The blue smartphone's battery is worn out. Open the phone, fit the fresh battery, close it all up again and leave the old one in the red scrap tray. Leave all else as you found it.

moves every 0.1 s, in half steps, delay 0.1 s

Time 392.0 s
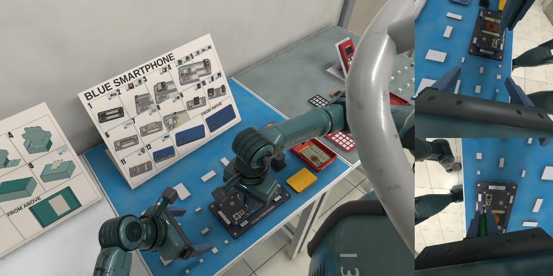C548 R516668339500600500421500561012e578631377 L484672327553576537558500418100e453632231

R502496501501408498500
R499498502500386500500
R500500500498380499500
R502500501498380499500
R502500501500380500500
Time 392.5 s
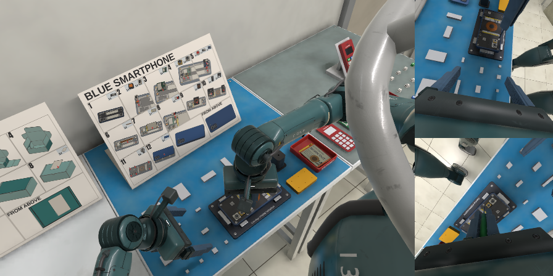C548 R516667339501600500403501477012e577623382 L484672327553576537558500418100e453632231

R500500500499380502500
R500500500499380502500
R502500501500380500500
R502498501500378500500
R500498500500380500500
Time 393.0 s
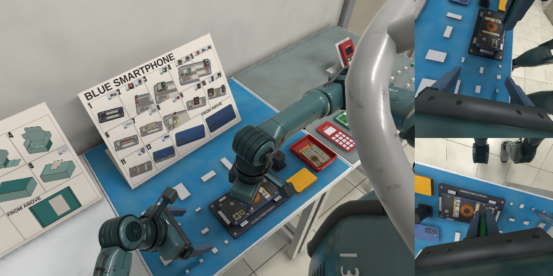C548 R517667340500600500475500403012e576616385 L484672327553576537558500418100e453632231

R500500500500380500500
R500500500500380500500
R500498500500380500500
R500498500498380499500
R499500502498380499500e494474508
